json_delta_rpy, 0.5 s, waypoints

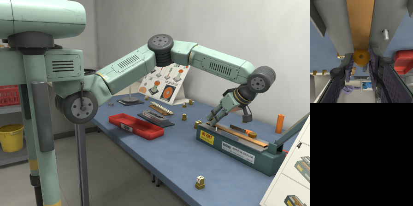R 700 -171 951, 1 68 -73, -100 1 0, 25. Base. Camera 17 -745 1246, 55 79 -27, 82 -56 2

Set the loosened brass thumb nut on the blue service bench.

{"arm": {"position": {"x": -2.4, "y": 8.1, "z": 17.7}, "rotation": {"roll": -10.1, "pitch": 0.2, "yaw": -0.3}, "grip": 0.17}, "base": {"forward": -0.1, "left": 0.1, "turn_left": 0.0}}
